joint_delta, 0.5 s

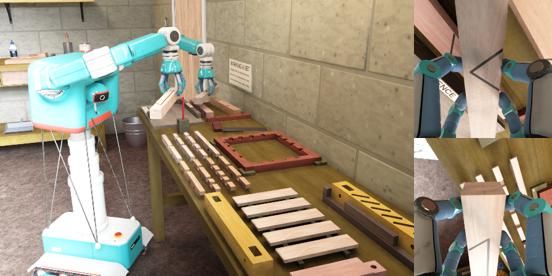R joints 104 46 -68 78 -79 103 -85, 533 -155 198, 4 -1 -100, 77 -63 4, 51, tips 0 -32 122, 32 0 122, 0 33 123, -32 0 123. L joints 105 66 -97 83 -69 81 76, 544 327 99, 0 -1 -100, 75 67 -1, 51, tips 0 31 122, 33 0 122, 0 -33 122, -32 0 122. Torso joints 312. Base. Camera 1033 -1608 508, -23 92 -31, 97 24 -2

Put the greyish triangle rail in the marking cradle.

R503498498500498504501485t500526489i461499479m500459474r540499475 L499543528627479496122485t500472485i459500476m500540476r539500477 B500500500
